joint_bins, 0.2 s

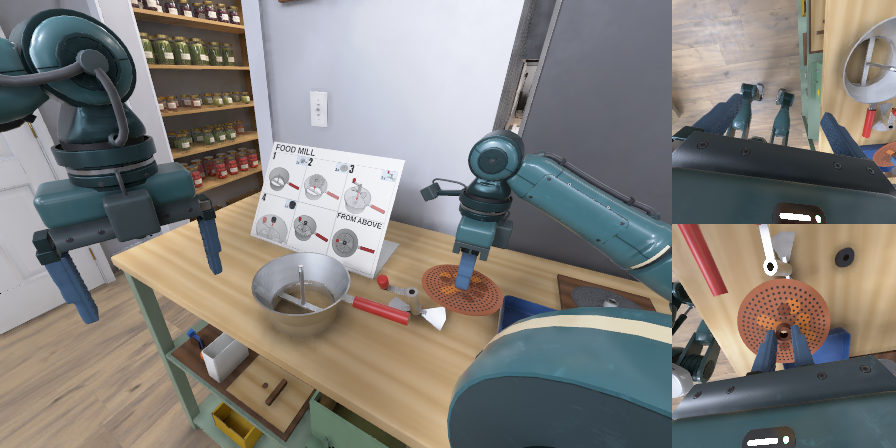R joints -52 74 76 121 93 -115 -4, 265 -473 145, 0 0 -100, 36 -93 0, 21. L joints 117 3 -89 78 -64 98 -103, 413 -60 251, 0 0 -100, 0 -100 0, 110. Torso joints 356. Base. Camera 101 -57 453, 69 -56 -47, -63 -78 0

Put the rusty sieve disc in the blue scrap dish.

97 104 160 128 124 128 100 0 128 128 128 128 128 128 128 255 129 128 128 128
